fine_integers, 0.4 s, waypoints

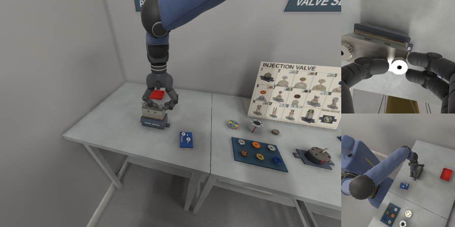R 604 73 120, 0 1 -100, -2 -100 -1, 26, tips 0 -25 158, 15 23 160, -15 23 161. Base. Head 3 40. Camera 140 2 478, 76 4 -65, 5 -100 0
60426,7274,11992,-31363,253,41,2618,0,-2535,15848,1517,2325,16025,-1517,2342,16053,0,0,0,528,7007

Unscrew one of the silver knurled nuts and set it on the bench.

60559,7199,11937,-28723,12710,37,2623,0,-2489,15851,1517,2285,16016,-1517,2354,16045,-4,4,3,552,7011
